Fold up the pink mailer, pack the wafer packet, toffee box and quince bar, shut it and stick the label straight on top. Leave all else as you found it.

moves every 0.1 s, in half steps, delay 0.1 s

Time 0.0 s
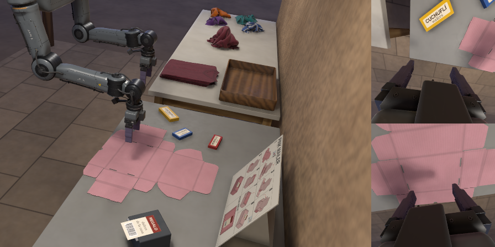C531 R470721588500600500480500402094e381658601 L474704693500600500480500402094e389660724

hold
B502500496
B508500484
B516500469
B524500455
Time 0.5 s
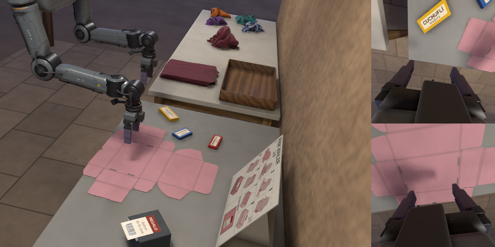C531 R469722580500600500474500404094e381658600 L480704685500600500473500404094e395660722

B530500444
B534499435
B536499431
B536499430
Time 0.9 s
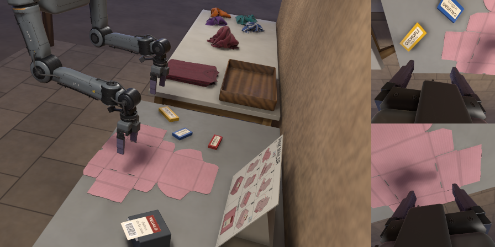C531 R465721559500600500457500410094e382658593 L494704661500600500457500410094e420660711

B534499433
B531499439
B527499448
B520500460
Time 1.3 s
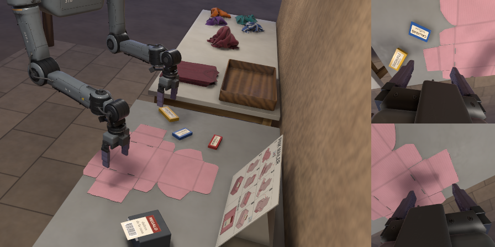C531 R456721536500600500440500420094e381658587 L505704630500600500440500420094e440660695

B513500475
B505500490
hold
hold
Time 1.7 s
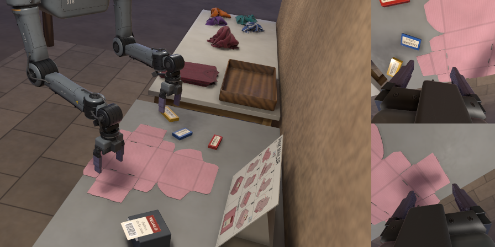C531 R454721533500600500437500422094e381658586 L506704625500600500437500422094e445660691

hold
hold
hold
R500510500e500510500 L500510500e500510500
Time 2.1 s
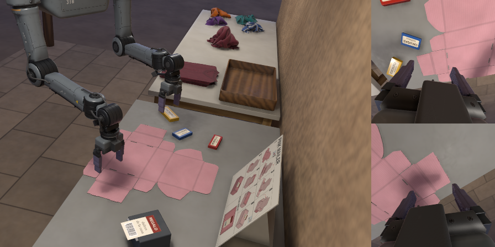C531 R454721533500600500437500422094e381658586 L506704625500600500437500422094e445660691

R500526500e500526500 L500526500e500526500
R500540500e500538500 L498540501e500538500
R500548500e500542500 L498548501e498542501
R500552500e500542500 L500552500e498542501
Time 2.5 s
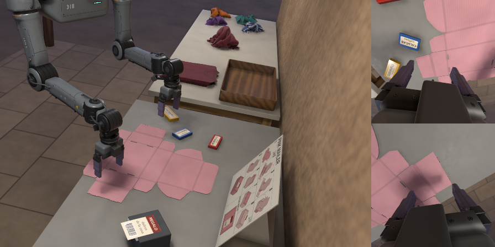C531 R454731533500600500437500422094e381665586 L506714625500600500437500422094e445668691

R500546500e501540502 L500546500e500540500
R500536500e501540502 L500536500e500540500
R501522502e498538501 L500522500e502536499
hold
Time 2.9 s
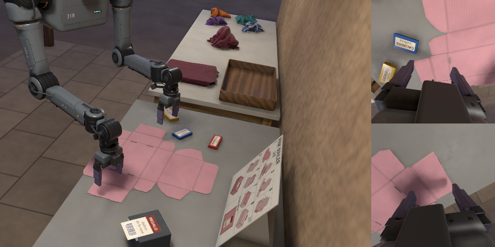C531 R454738533500600500437500422094e381674586 L505721625500600500437500422094e445676691

L502500499
hold
hold
R500500500
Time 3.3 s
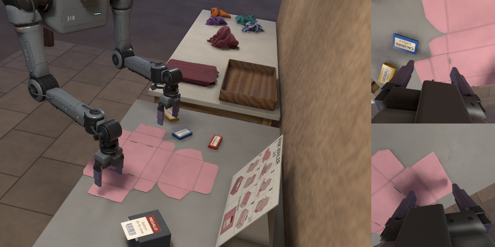C531 R454738533500600500437500422094e381674586 L506721625500600500437500422094e445677691

R510498497500496500460 L502506504500496500460
R529494496500488500460 L508518511500488500460
R554490494500482500460 L516532517500482500460
R572488491500480500500 L520546521500478500500
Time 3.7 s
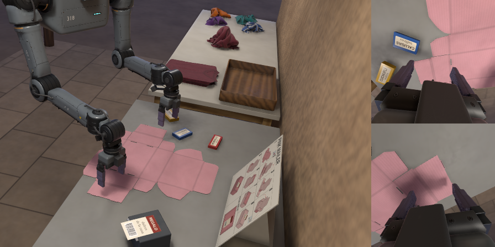C531 R462736532500600500445500416080e386672583 L508726628500600500445500416094e444677692

R584490488500478500460 L518558522500478500500
R595498487500478500460 L516568518500480500500
R585516489500480500460 L512568514499480498500
R557542493499480498460 L508560507499478498500
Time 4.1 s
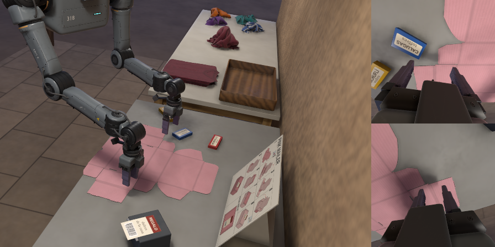C531 R479737530499600500458500409029e403663574 L511739631500600500458500409083e443677691

R526556498499478498470 L500552504500478500460
R505552502500480500500 L499540503500480500460
R500536500502484499500 L500526500500484500460
L500510500500492500460
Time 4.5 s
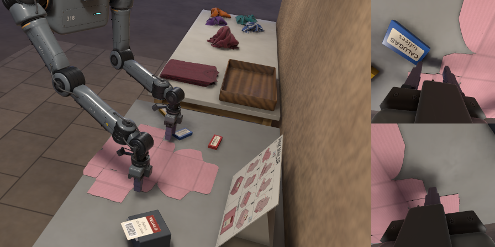C531 R483748530500600501473501404000e410656570 L512747632500600500473500404033e443677688

R499504498499498498500 L497506499500498500460
L496506500
hold
hold
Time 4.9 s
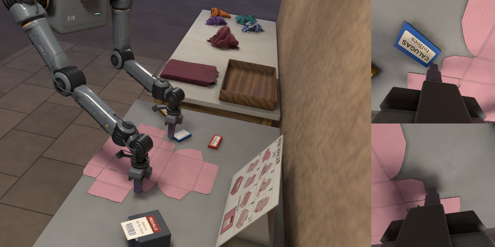C531 R483748530500600500473500404000e410656570 L512747632500600500474500404000e443677689

hold
hold
R493500504 L489500497
R489504508 L484498495
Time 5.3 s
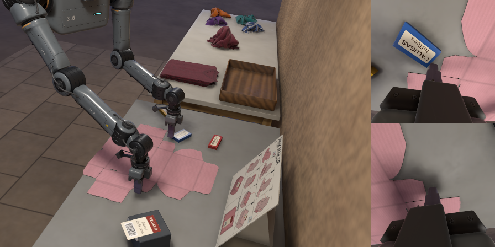C531 R482748530500600500473500404000e409657570 L511747631500600500473500404000e443677689

R490512507 L487510498
R499516503 L497524499
R505514504 L502522495
R504510507 L498514492
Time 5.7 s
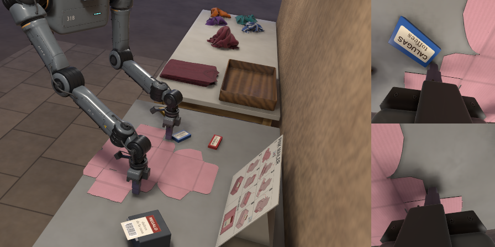C531 R482751531500600500473500404000e410657571 L510751631500600500473500404000e442677688

R502506512 L494506489
R502502512 L495500487
R501498511 L496498488
R500494504 L497494495
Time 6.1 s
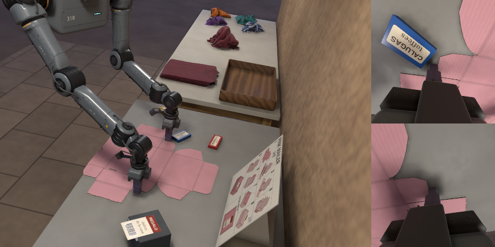C531 R482751533500600500473500404000e409658572 L509751629500600500473500404000e443677687

R502490504 L499488498
R502486504 L500484496
R501482506 L499482494
R502480508 L499478494
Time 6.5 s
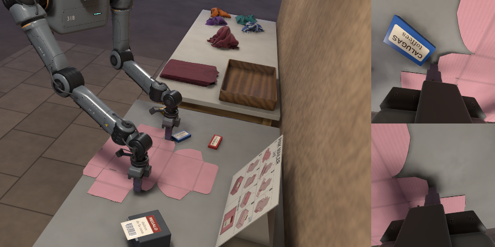C531 R482748534500600500473500404000e407660573 L509748629500600500473500404000e443677688

R503478510 L497476490
R504476512 L498474488
R505476518 L496474484
R507476521 L495474478
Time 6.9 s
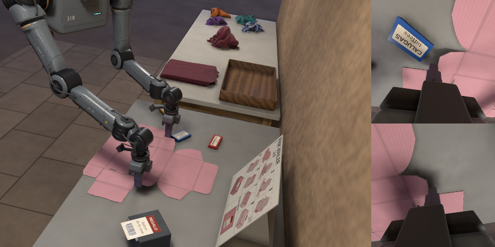C531 R483742536500600499473499404000e405662575 L508743627500600501473501404000e444677689

R509478529 L491476471
R512482539 L488480461
R514490553 L486486447
R519498567 L481494433
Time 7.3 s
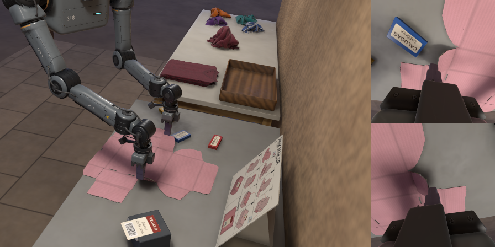C531 R485738545500600500473500404000e404664579 L506738618500600501473501404000e447676686

R516504566 L478502432
R517506563 L480506436
R516518557 L485516445
R513528547 L487526455
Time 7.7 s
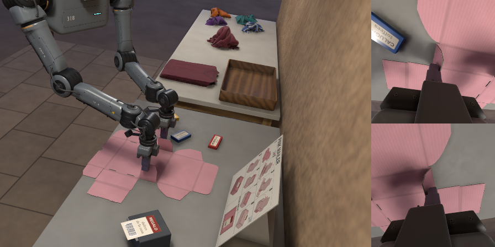C531 R488740556500600500473500404000e405665584 L503740606500600500473500404000e449675678

R510532533 L490532467
R507532526 L491534475
R504530516 L495532487
R502526508 L497526495
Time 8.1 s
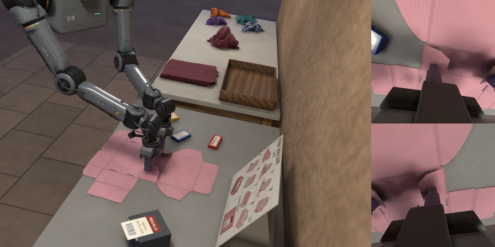C531 R490748562500600500473500404000e408663586 L501748600500600500473500404000e450673672

R499514503 L499516498
hold
L500500500
R500502500
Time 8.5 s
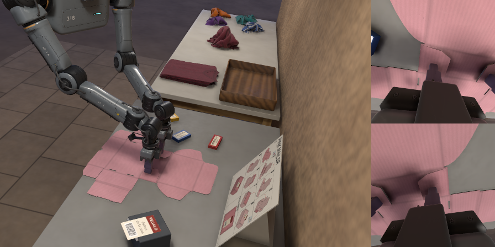C531 R490749562500600500473500404000e408663586 L501749600500600500473500404000e450673671

hold
hold
R500474500 L500474500
R500444500 L500444500
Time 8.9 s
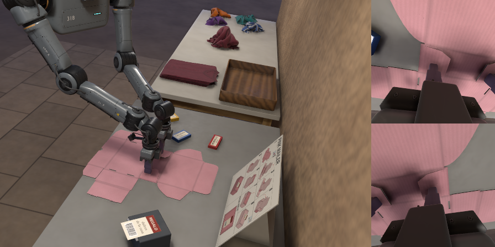C531 R490745562500600500473500404000e407663586 L501745600500600500473500404000e450673672

R499420498 L498422501
R491410496 L494410510
R454420481 L471420540
R412440465 L446440574
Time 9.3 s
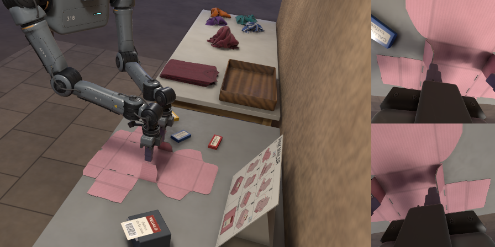C531 R484727559501600500473500404000e399668587 L497727606500600499473500404000e450675680

R380476457 L423476599
R373502451 L417502609
R371514448 L418514611
R374520449 L419520608
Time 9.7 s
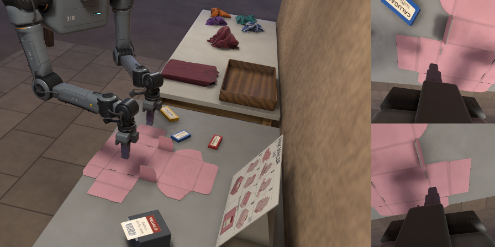C531 R456727548501600500473500404000e379675591 L479727629500600499473499404000e440676706

R382542460 L420542594
R397562475 L425562576
R417572489 L438572553
R442570497 L451570532
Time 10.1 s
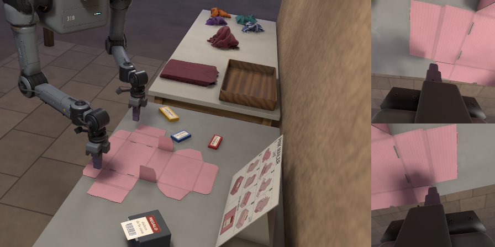C531 R437738544500600500473501404000e365677597 L465738643500600500473500404000e427671722

R460558501 L465558519
R471542501 L475542513
R485524501 L489522508
L497508504
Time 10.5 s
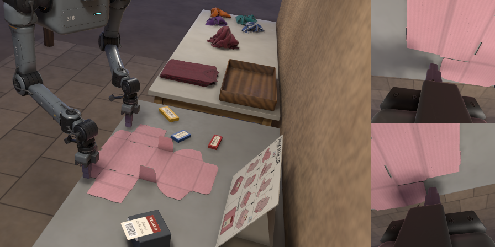C531 R430748544500600500473500404000e360677599 L459748646500600500473500404000e421670723

hold
hold
R501510502 L500510496
R506520503 L500520491
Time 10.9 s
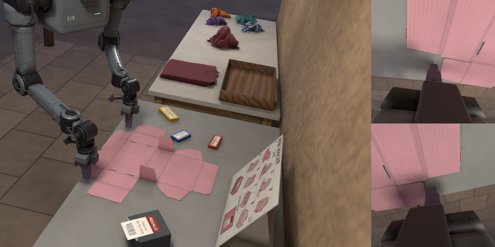C531 R431749544500600500473500404000e361677599 L459749646500600500473500404000e420670722

R505518506 L501518488
R505510509 L499510489
R504506512 L496504488
R505502513 L496500488
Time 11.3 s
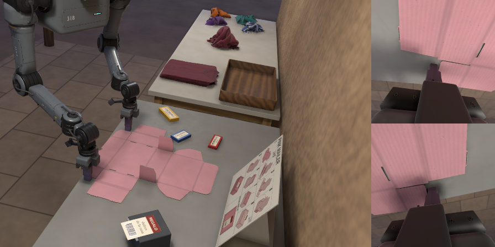C531 R432751546500600500473500404000e361677599 L459751643500600500473500404000e421671720

R503498510 L497498490
R501494506 L497494495
R500490504 L498488496
R500486504 L500484496
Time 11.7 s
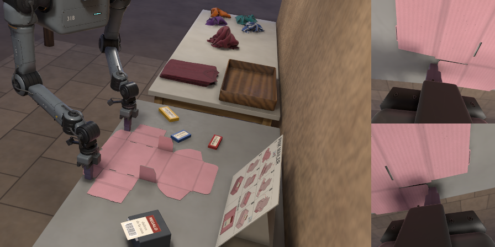C531 R432750547500600500473500404000e360677599 L459750643500600500473500404000e423671720

R501482506 L499482494
R502480508 L498480492
R503478510 L497476490
R505476513 L496474488
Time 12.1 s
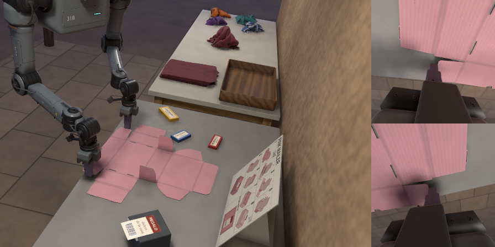C531 R432746548500600499473499404000e359677600 L458746642500600501473501404000e426671722

R507476517 L495472482
R507476521 L493474479
R509478529 L491476471
R512482539 L489480463
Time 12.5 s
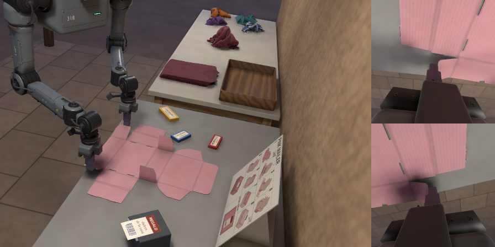C531 R433739552500600499472499404000e357677601 L457740638500600501473501404000e432672722

R514490553 L486486447
R518498565 L481494433
R518502565 L477502431
R517504563 L481506433
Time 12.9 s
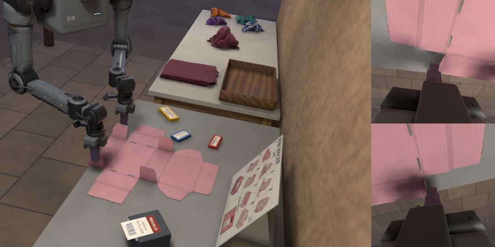C531 R437738563500600500473500404000e355677602 L454738626500600500473500404000e438675712

R516518557 L485516445
R513528547 L486526456
R510532536 L489532465
R507532526 L491532475
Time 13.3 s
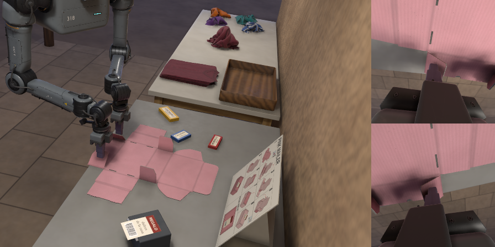C531 R440744574500600500473500404000e354677601 L451744616500600500473500404000e437677702

R503530514 L495530487
R502526508 L499526494
R500516504 L499516498
L500506500
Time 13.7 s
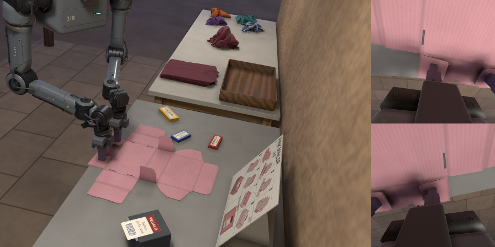C531 R440749576500600500473500404000e355677601 L450749613500600500473500404000e434677699

hold
hold
R500474500501500502500 L499478503503500505500
R500446500 L496452502503500510500
